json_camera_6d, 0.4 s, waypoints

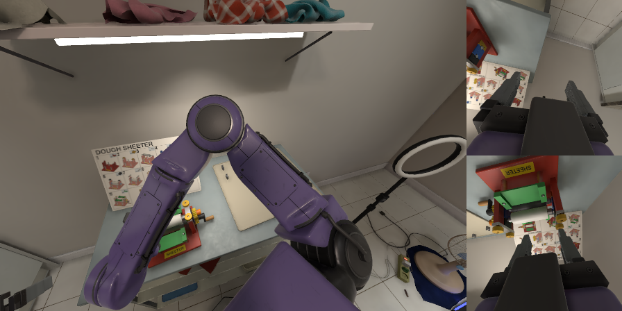R -271 250 490, -27 10 96, -92 26 -29, 56. L -529 343 384, -22 26 94, -92 26 -29, 94. Base. Head -42 42. Camera 717, 0 -74 -67
{"right": {"position": [-0.271, 0.250, 0.490], "rotation": [0.275, 0.961, -0.024, -0.921, 0.256, -0.292], "gripper": 0.056}, "left": {"position": [-0.529, 0.343, 0.384], "rotation": [0.316, 0.931, -0.182, -0.923, 0.257, -0.285], "gripper": 0.094}, "base": [0.000, 0.000, 0.000], "head": [-0.740, 0.732]}

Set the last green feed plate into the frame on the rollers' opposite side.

{"right": {"position": [-0.223, 0.237, 0.445], "rotation": [0.276, 0.961, -0.027, -0.924, 0.257, -0.283], "gripper": 0.094}, "left": {"position": [-0.528, 0.343, 0.383], "rotation": [0.316, 0.931, -0.182, -0.923, 0.257, -0.287], "gripper": 0.094}, "base": [0.000, 0.000, 0.000], "head": [-0.739, 0.732]}
